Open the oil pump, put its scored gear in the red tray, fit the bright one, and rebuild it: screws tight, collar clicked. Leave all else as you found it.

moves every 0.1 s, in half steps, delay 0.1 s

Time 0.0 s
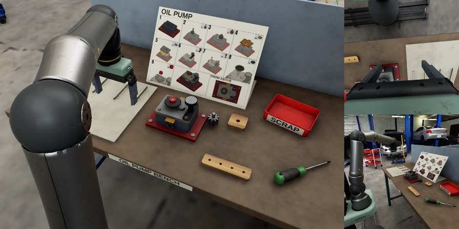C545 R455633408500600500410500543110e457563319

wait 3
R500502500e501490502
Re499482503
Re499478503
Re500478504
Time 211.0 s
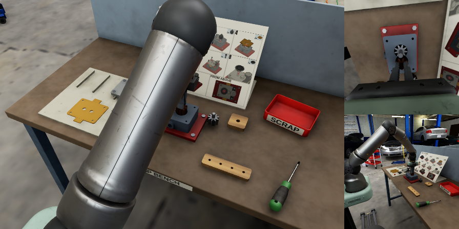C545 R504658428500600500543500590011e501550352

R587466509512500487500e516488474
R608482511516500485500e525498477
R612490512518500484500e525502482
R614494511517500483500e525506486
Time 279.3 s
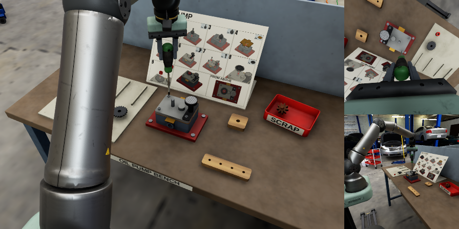C545 R493623443500600500403500478033e468542359

R498500501500388500500
R497500499500388500500e517500495
R499500498500388500500
R502500499500388500500
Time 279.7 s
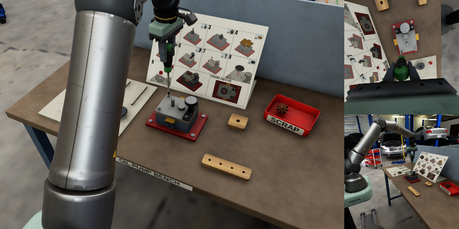C545 R493623443500600500453500412033e473542357

R502500499500388500500
R500500500500388500500
R498502501500396500500
R500506500500436500500
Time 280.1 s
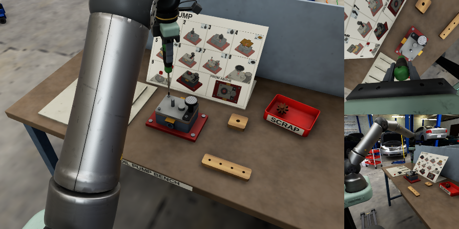C545 R493623443500600500535500406033e479543356

R500512500500478500500
hold
hold
R500504500500548500500
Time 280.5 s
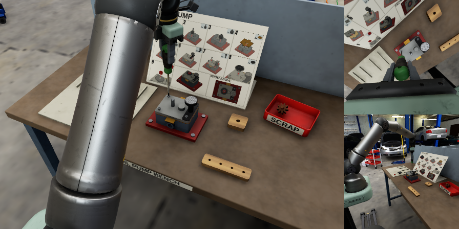C545 R493624443500600500553500415033e481543356

R500504500500596500500
R500506500500612500500
R500506500500614500500
R500506500500614500500
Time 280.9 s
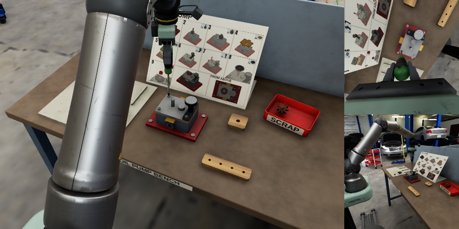C545 R493624443500600500478500402033e476542357

R501506502500614500500e467500509
R501506502498616501500
R499506503497616499500
R500506500499614498500
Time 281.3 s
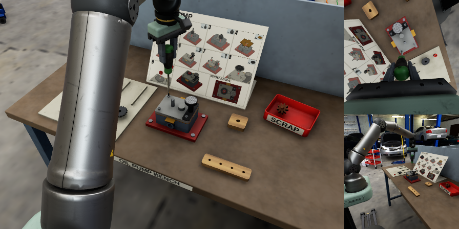C545 R493624443499600500417499444033e472543358

R500506500500614500500
R500506500500616500500
R500506500500614500500
R500506500499614498500
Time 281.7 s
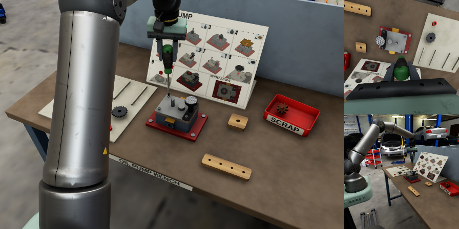C545 R493624443500600500403500525033e467543360

R500506500500616500500
R500506500500616500500
R500506500500614500500
R500506500498614501500
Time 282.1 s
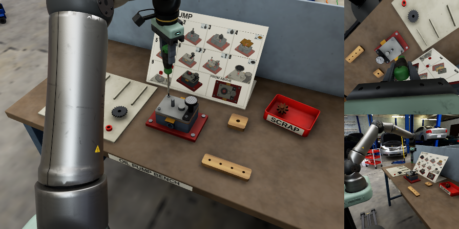C545 R493624443500600501456499590033e461544361

R500506500500614500500e467514513
R500506500499614498500
R498506501499616498500
R500506500500616500500
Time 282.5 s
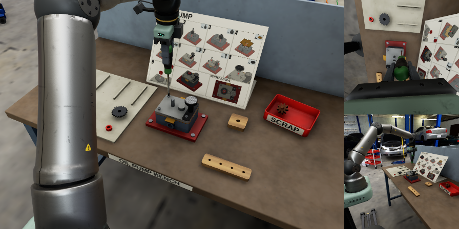C545 R493624443500600500539500592033e455546363

R500504500500606500500
R498496501499566498500
R498488501499518498500
R500488500500458500500
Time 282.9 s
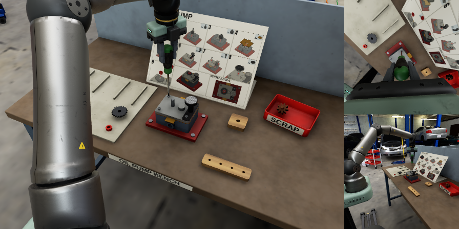C545 R493623443500600500584500555033e451548364

R502494499500412500500
R501500502500392500500
R500500500500388500500
R500498500501388502500
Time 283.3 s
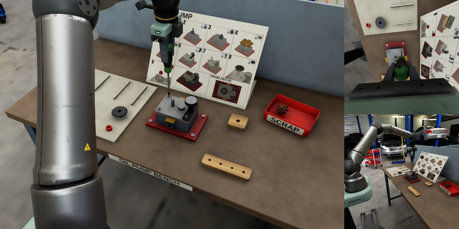C545 R493623443500600500534500594033e455546363

R500500500501388502500
R501500502500388500500
R500500500500388500500e517494495
R498500501500388500500
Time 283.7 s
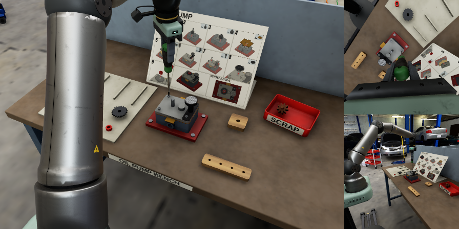C545 R493623443500600500451500587033e461544361

R498500501500388500500
R500500500500388500500
R502500499500388500500
R500500500500388500500
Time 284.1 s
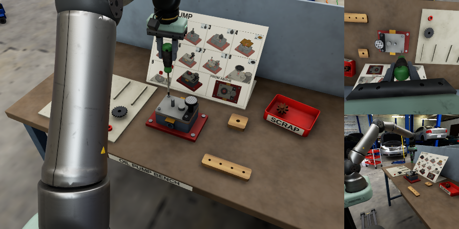C545 R493623443500600500402500520033e465543360

R500500500500388500500
R500500500500388500500
R500500500502388499500
R500500500502388499500
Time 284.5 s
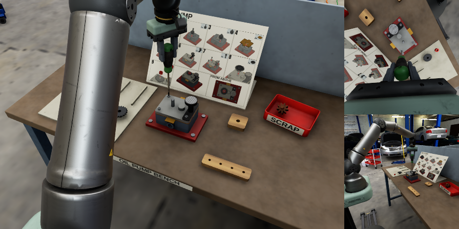C545 R493623443500600500421500439033e471543358

R499498498500388500500
R500500500500388500500
R500500500500388500500
R499500498500388500500e516502496
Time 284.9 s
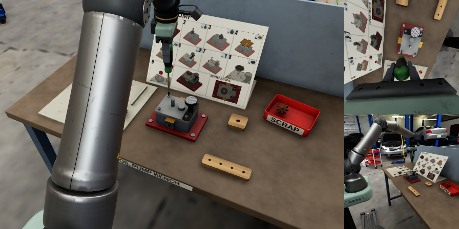C545 R493623443500600500494500400033e476542357

R500500500500396500500
R500506500500436500500
R502512499500478500500
R500510500
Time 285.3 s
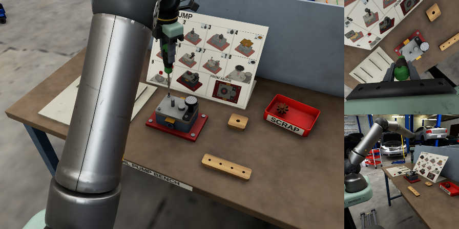C545 R493624443500600500552500415033e480543356

hold
hold
R500504500500548500500
R500506500500596500500
R498506501499612498500
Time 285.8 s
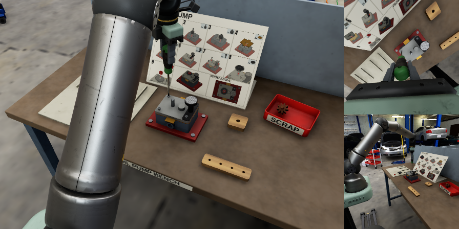C545 R493624443499600500540500408033e479543356

R498506501499614498500
R500506500500614500500
R500506500500614500500
R501506502500616500500
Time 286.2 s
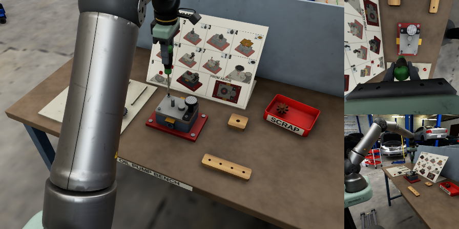C545 R493624443500600500458500409033e474542357

R501506502500614500500
R501506502500614500500
R500504500500614500500
R500504500500614500500
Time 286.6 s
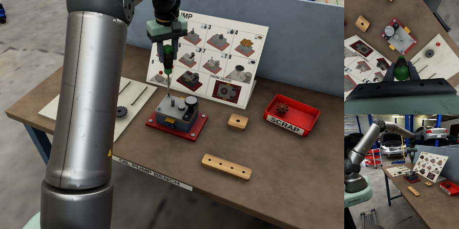C545 R493624443499600500404500472033e469543359

R500506500500616500500e468506511
R501506502497616499500
R499506503497614499500
R500506500500614500500
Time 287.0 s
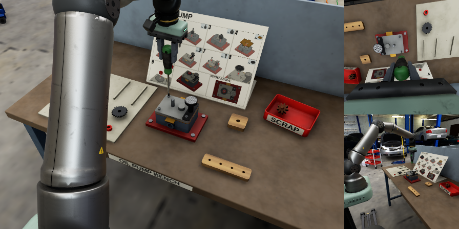C545 R493624443499600500416500555033e463544361

R499504498500614500500
R500506500499614498500
R500506500499614498500
R500504500500614500500
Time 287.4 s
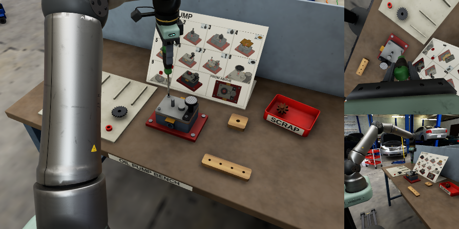C545 R493624443500600500486500599033e458545362

R500504500500616500500
R500504500499616498500e467514513
R500504500499606498500
R500496500499566498500
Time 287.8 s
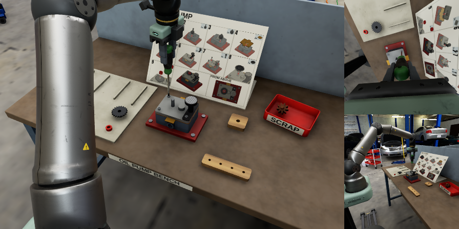C545 R493624443499600500566500575033e453547364

R500488500500516500500
R500488500500458500500
R500496500500412500500
R500500500500392500500
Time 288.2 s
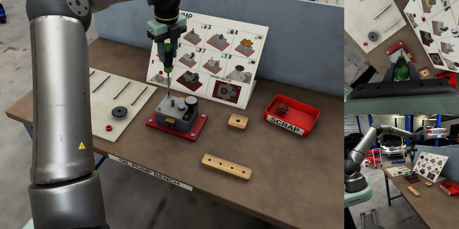C545 R493623443500600500576500565033e452547364

R500500500500388500500
R500498500500388500500
R501498502500388500500
R500500500500388500500e519494495
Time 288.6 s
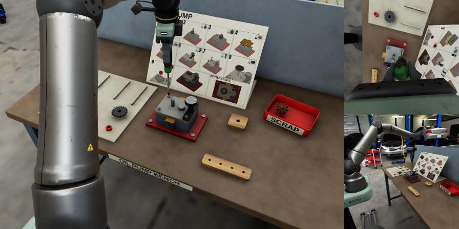C545 R493623443500600500502500600033e457545362

R500500500500388500500
R500500500500388500500
R500500500500388500500
R500500500500388500500
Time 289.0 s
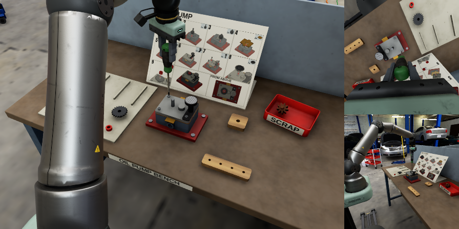C545 R493623443500600500419500559033e464543360

R498500501500388500500
R500500500500388500500
R500500500500388500500
R500498500500388500500
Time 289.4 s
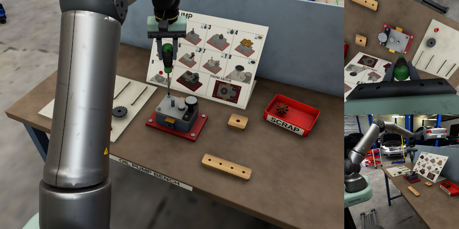C545 R493623443500600500401500488033e468543359

R500498500500388500500
R499500498500388500500e517500495
R500502500500388500500
R500500500500388500500
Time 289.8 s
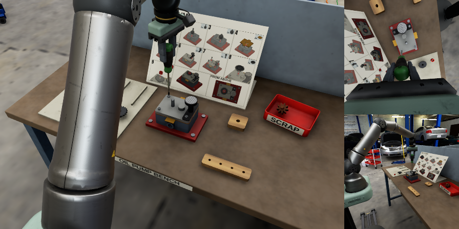C545 R493623443500600500444500417033e473542358

R502500499500388500500
R499500498500388500500
R500502500500396500500
R500506500501436502500
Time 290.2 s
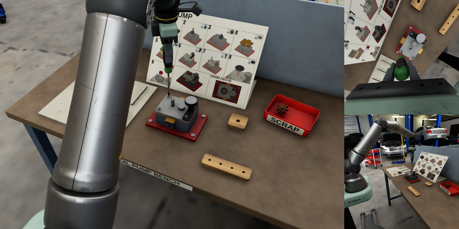C545 R493623443500600500526500403033e478543356

R500512500501478502500
hold
hold
hold
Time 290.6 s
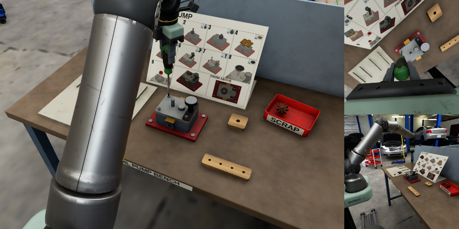C545 R493624443500600500553500415033e480543356

R500504500500548500500
R500504500500596500500
R498504501500614500500
R498504501500614500500
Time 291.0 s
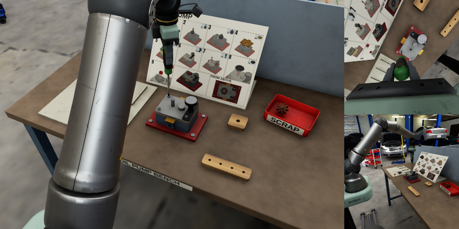C545 R493624443500600500510500400033e478543356

R501504502500614500500
R501504502498614501500e468502511
R501504502500614500500
R498504501499616498500
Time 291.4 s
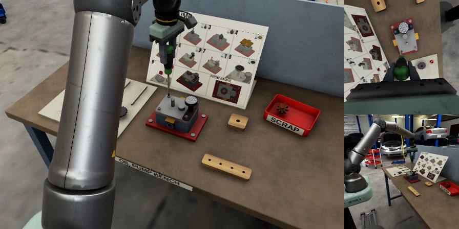C545 R493624443499600500432500427033e473543358

R500504500500616500500
R500504500500614500500
R500504500500614500500
R500504500500614500500
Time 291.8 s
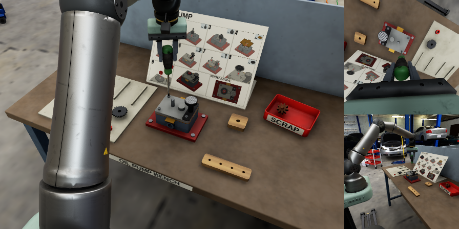C545 R493624443500600500400500504033e467543359

R501504502500614500500
R500504500500616500500
R500504500500616500500
R500504500500614500500
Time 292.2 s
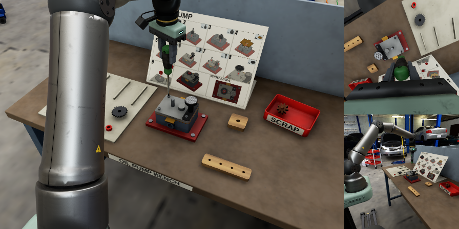C545 R493624443500600500438499579033e462544361

R500504500498614501500e468512512
R500504500500614500500
R498504501499614498500
R500504500499614498500
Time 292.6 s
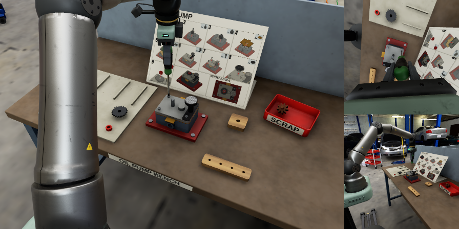C545 R493625443500600501518500598033e456545363

R500504500500614500500
R500504500500608500500
R500496500500568500500
R500488500500516500500
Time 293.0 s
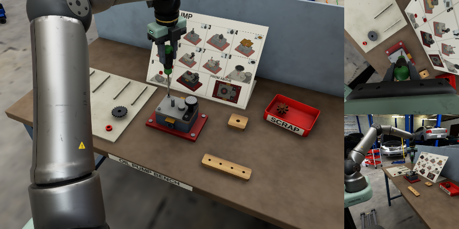C545 R493625443500600500583500556033e451548365

R500488500500458500500
R500494500500412500500
R501500502500392500500
R500500500500388500500
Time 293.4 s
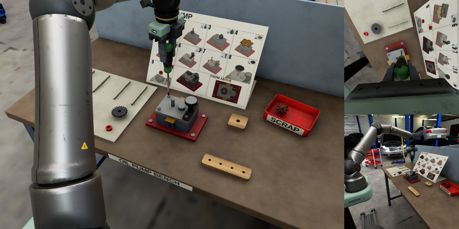C545 R493623443500600500553500585033e453547364

R500498500500388500500e519492493
R500498500500388500500
R500500500500388500500
R500500500500388500500
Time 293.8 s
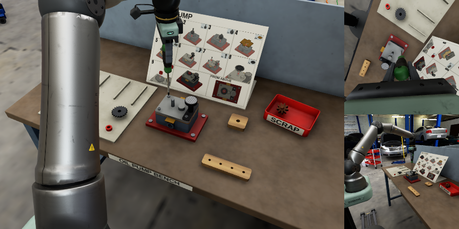C545 R493623443500600500461500592033e459544362

R500500500500388500500
R498500501500388500500
R500500500500388500500
R500500500500388500500
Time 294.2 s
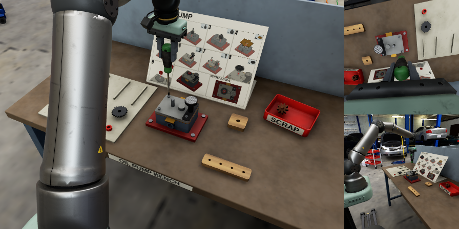C545 R493623443500600500409500541033e463543360

R500500500500388500500
R500500500500388500500
R500500500500388500500e517498495
R500500500500388500500
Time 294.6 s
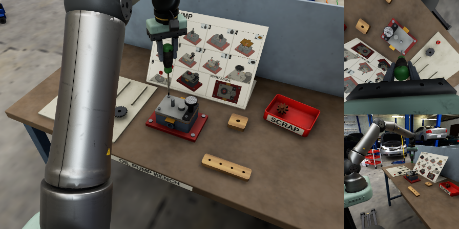C545 R493623443500600500410500457033e469542359

R500500500500388500500
R502498499500388500500
R500500500500388500500
R500500500500388500500
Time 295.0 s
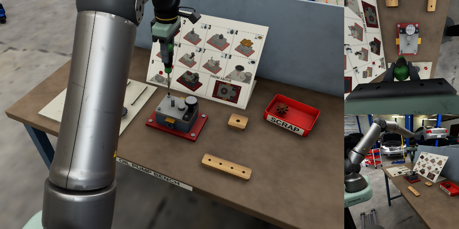C545 R493623443500600500473500404033e474542357

R500500500500388500500
R500500500500396500500
R499506498500436500500
R499512498
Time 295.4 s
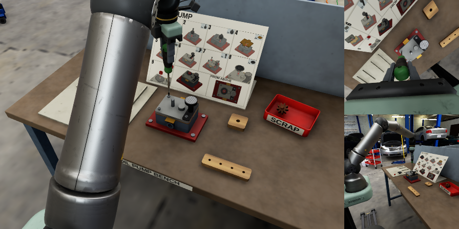C545 R493623443500600500549500413033e479543356

R500510500501498502500
R500506500500500500500
hold
hold
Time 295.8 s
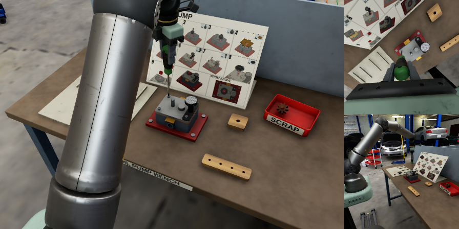C545 R493625443500600500552500415033e480543356

R500506500500548500500
R501506502500598500500
R501506502500614500500
R500508500500616500500e469500508
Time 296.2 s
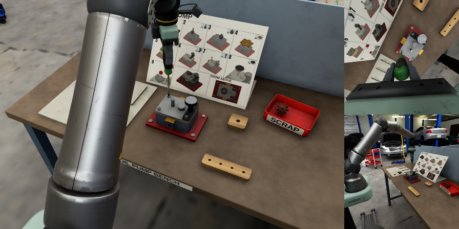C545 R493625443500600500509500400033e478543357

R500508500500616500500e467502509
R498508501500616500500
R501508502500616500500
R501508502500616500500
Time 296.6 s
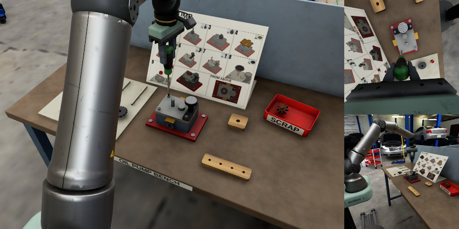C545 R493625443500600500430500429033e472543358

R501508502498616501500
R500508500500616500500
R500508500499616498500
R500508500499616498500
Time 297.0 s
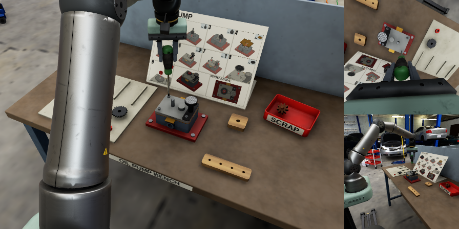C545 R493625443500600501400500507033e467543359

R501508502498616501500
R500508500500618500500
R500508500499618498500e466508511
R500508500499616498500e465510514
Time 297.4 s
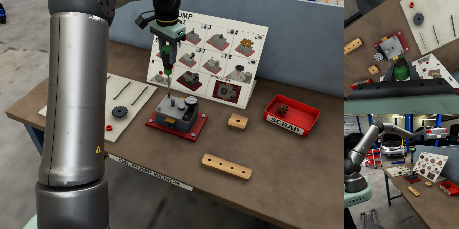C545 R493625443500600500441499581033e462544361

R500508500500616500500e468512512
R500508500500618500500
R500508500500620500500
R500508500498614501500
